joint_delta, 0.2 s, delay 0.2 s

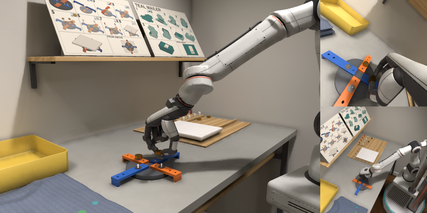R joints -56 8 117 -55 41 65, 437 422 38, 0 0 -100, 97 23 -1, 9, tips 25 45 155, 25 86 157, 9 64 90, -14 61 80, -31 59 73. Torso joints 368. Base. Camera -263 913 358, 81 -56 -18, -57 -82 0

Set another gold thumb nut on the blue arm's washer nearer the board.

R502501504496494507491t501505498i501495498m500500500r500500500l501500500 B500500500
